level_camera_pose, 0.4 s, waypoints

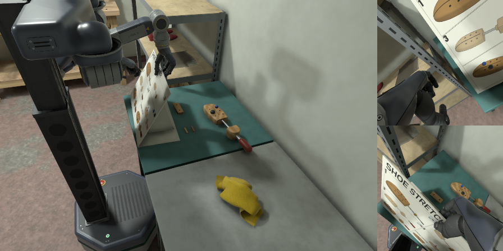R -114 516 952, -46 87 -17, 78 49 40, 0, tips 17 39 124, 21 54 125, 6 52 126, -12 49 122, -28 49 110. L -308 690 1203, -1 100 1, -94 0 -35, 27, tips 16 -17 107, 16 -76 107, 6 -43 74, -10 -40 66, -21 -39 59. Base. Camera 1556, 3 65 76, 100 -4 0
R471629488454587483578549540000t500500500i500500500m500500500r500500500l500500500 L423672551499600501406500465027t500500500i500500500m500500500r500500500l500500500 B500500500

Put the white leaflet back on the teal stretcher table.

R471629488454587482578549540018t500486500i501513500m500515500r500515500l500518500 Li501500500m500500499
